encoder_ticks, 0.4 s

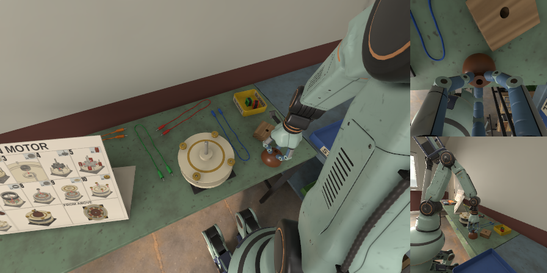R joints 39 6 135 14 32 74, 233 -201 53, 0 0 -100, -56 -83 0, 21, tips 0 -17 146, 18 10 146, -16 9 146. Torso joints 163. Base. Head -25 55. Camera 46 180 623, 52 -24 -82, -42 -91 0
2489,2111,3584,2203,2408,2894,21,0,-17,146,18,10,146,-16,9,146,163,0,0,2048,1763,2673

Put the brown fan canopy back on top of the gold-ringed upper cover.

2489,2070,3570,2185,2461,2881,6,0,-6,141,3,2,139,-2,1,139,163,0,0,2048,1762,2672
